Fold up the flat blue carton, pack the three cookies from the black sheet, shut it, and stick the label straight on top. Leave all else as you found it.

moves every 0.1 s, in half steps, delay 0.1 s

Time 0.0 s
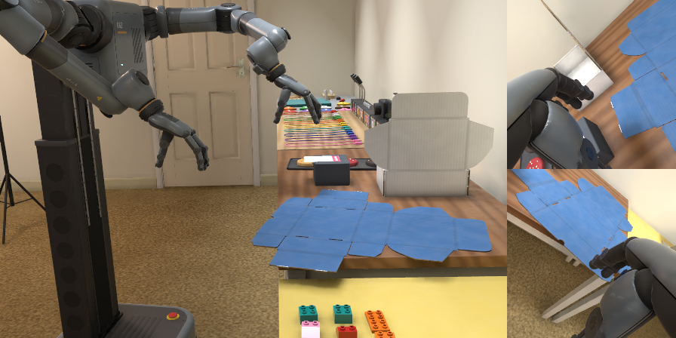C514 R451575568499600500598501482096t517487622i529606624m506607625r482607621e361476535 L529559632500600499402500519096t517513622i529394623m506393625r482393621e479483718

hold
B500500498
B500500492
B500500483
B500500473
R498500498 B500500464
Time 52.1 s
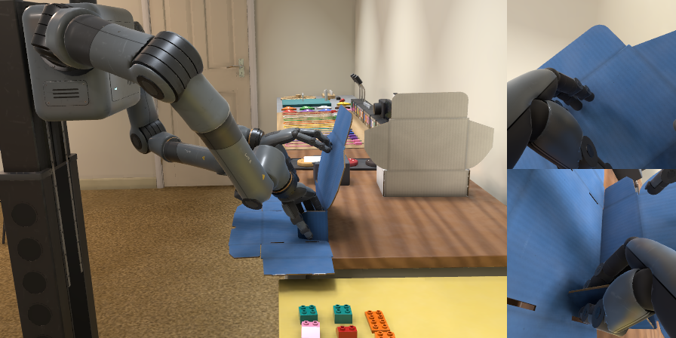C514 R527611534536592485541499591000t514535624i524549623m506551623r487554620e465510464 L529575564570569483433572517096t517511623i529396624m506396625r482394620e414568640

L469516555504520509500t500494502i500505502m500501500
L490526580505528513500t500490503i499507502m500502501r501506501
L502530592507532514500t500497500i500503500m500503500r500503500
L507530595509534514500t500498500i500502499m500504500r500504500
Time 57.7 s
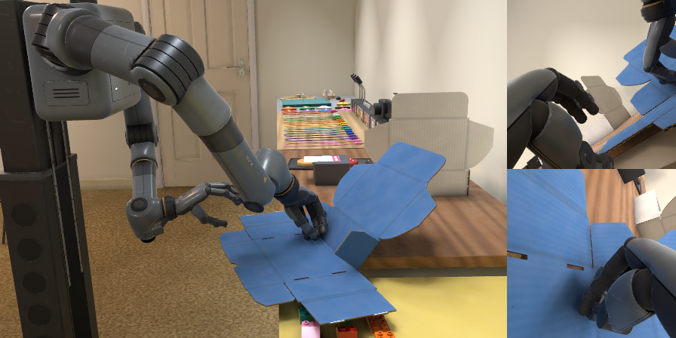C514 R528613533537592484541500591000t509542621i522534616m506554623r487552620e465511464 L478609568586549517452587491051t517487623i527419625m506419625r484419621e412569637

L481518492
R491532504 L498508500i500499500
L506504501502500502500
hold
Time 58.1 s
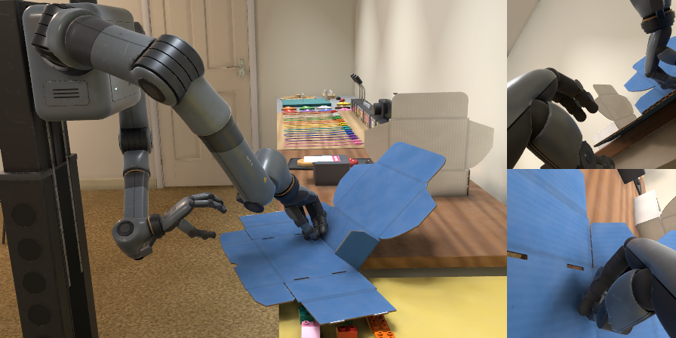C514 R528613533537592484541500591000t509542621i522534616m506554623r487552620e465511464 L471613565589541519460591491056t517490623i527417625m506417625r484417621e410570629

L504502501500500500500
hold
hold
hold
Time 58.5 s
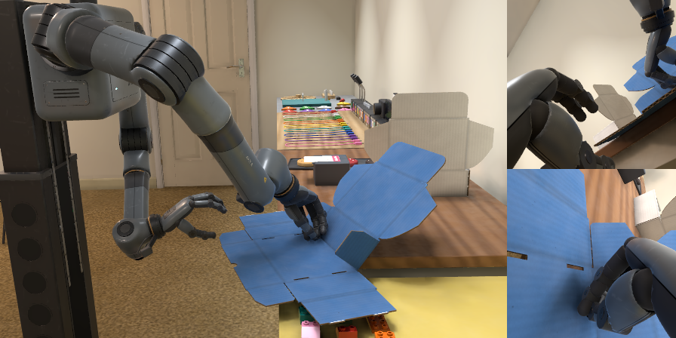C514 R528613533536592484541500591000t509542621i522534616m506554623r487552620e465511464 L471613565589540519461592491056t517490623i527417625m506417625r484417621e410570629

hold
L504502501
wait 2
L515504499500498498500t500499500r500502500
R491532502 L525506497501496494500t500494500i500502500m500502500r500505500
L530508494502496492500t500497500r500502500
L530508494504496491500t500495500i500505500m500505500r500505500
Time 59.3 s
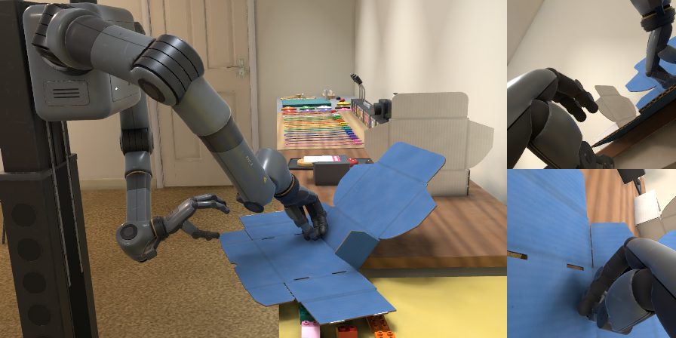C514 R528613533536592484540500591000t509542621i522534616m506554623r487552620e465511464 L474613565590537521464593491053t517487623i527418625m506417625r484419621e411571627

L530508494504496493500t500496500i500505500m500505500r500504500
L532508494502496492500i500505500m500505500r500505500
L531506498501498494500t500496500i500505500m500505500r500504500
L531504500501498496500t500497500i500505500m500505500r500505500
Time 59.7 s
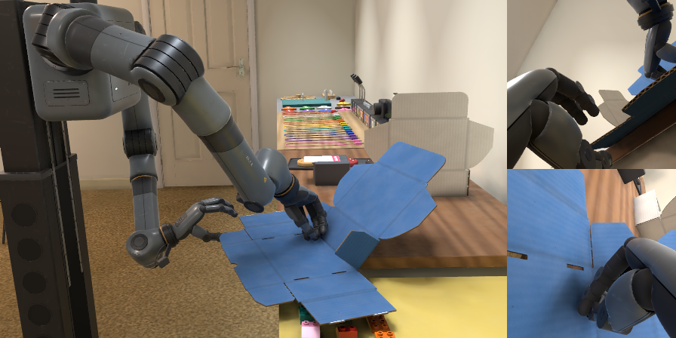C514 R528613533536592484540500591000t509542621i522534616m506554623r487552620e465511464 L480615564592531525471595492043t517483623i526423625m506423625r485424621e415571620

L530504504t500497500i500505500m500505500r500504500
L529504506500500498500t500497500i500505500m500505500r500506500
L529504508t500497500i500505500m500505500
L531502506t500497500i499505500m500505500r500505500
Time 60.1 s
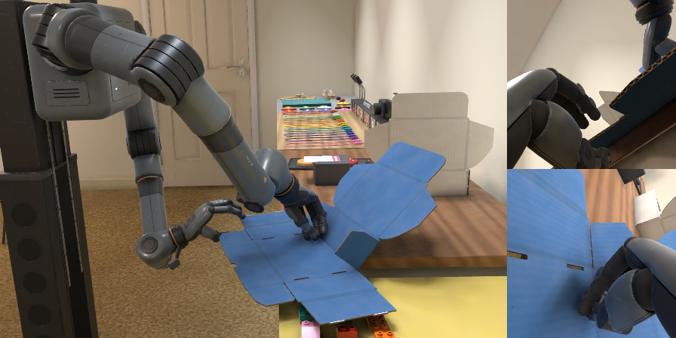C514 R528613533536592484540500591000t509542621i522534616m506554623r487552620e465511464 L485615565593528525473596492033t517479623i526429625m506429625r485430621e418571618

L529504506t500496500i500504500m500504500
L529504508500500500500i500503500
L519502506t500496500
Lt500496500
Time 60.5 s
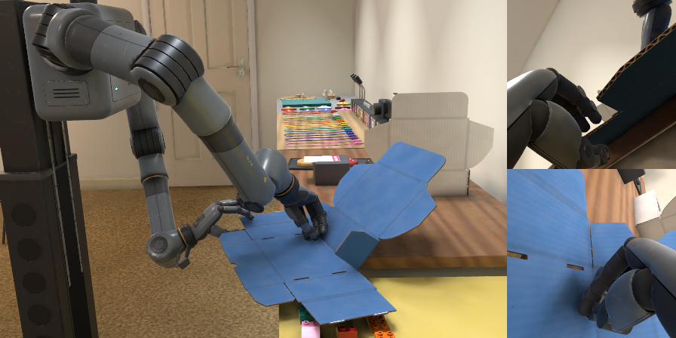C514 R528613533536592484540500591000t509542621i522534616m506554623r487552620e465511464 L491615566593528525473596492024t517475623i525434625m506434625r486434621e421571619

Li500503499m500502499
Lt500499500i500503500m500503500r500503500
Lt500496500i500505500m500505500r501506500
Lm500504500
